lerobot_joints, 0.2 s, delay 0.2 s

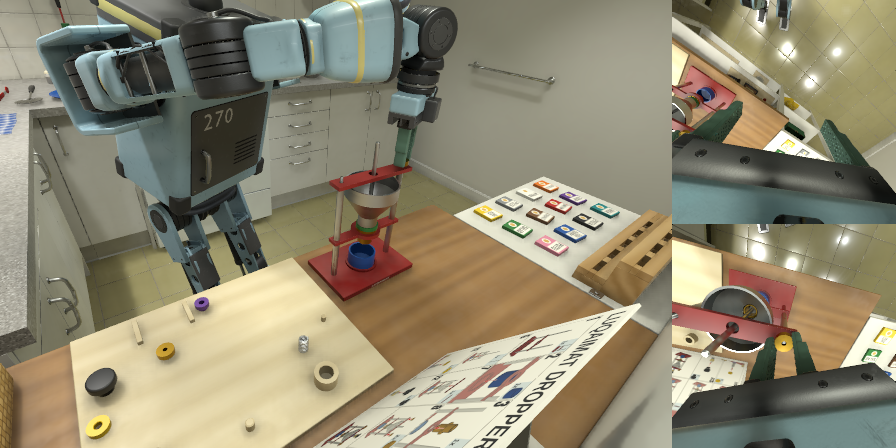R joints 118 7 -92 59 -78 97 -129, 560 -39 241, 0 0 -100, -3 100 0, 23. L joints 122 40 -70 105 113 -115 73, 389 190 349, 0 0 -100, 0 100 0, 110. Torso joints 490. Base. Camera 730 -638 488, -37 74 -56, 87 49 6
{"right_j1.pos": 118.4, "right_j2.pos": 6.9, "right_j3.pos": -91.7, "right_j4.pos": 58.7, "right_j5.pos": -77.7, "right_j6.pos": 97.3, "right_j7.pos": -129.3, "right_grip.pos": 21, "left_j1.pos": 121.9, "left_j2.pos": 39.9, "left_j3.pos": -70.2, "left_j4.pos": 105.4, "left_j5.pos": 113.5, "left_j6.pos": -115.2, "left_j7.pos": 73.4, "left_grip.pos": 100, "t1.pos": 490.2, "forward.pos": 0.0, "left.pos": 0.0, "turn_left.pos": 0.0}

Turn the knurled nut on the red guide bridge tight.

{"right_j1.pos": 119.8, "right_j2.pos": 6.9, "right_j3.pos": -95.3, "right_j4.pos": 58.7, "right_j5.pos": -74.6, "right_j6.pos": 95.2, "right_j7.pos": -78.2, "right_grip.pos": 12, "left_j1.pos": 121.6, "left_j2.pos": 39.9, "left_j3.pos": -70.4, "left_j4.pos": 105.4, "left_j5.pos": 113.3, "left_j6.pos": -115.0, "left_j7.pos": 73.2, "left_grip.pos": 100, "t1.pos": 491.4, "forward.pos": 0.0, "left.pos": 0.0, "turn_left.pos": 0.0}
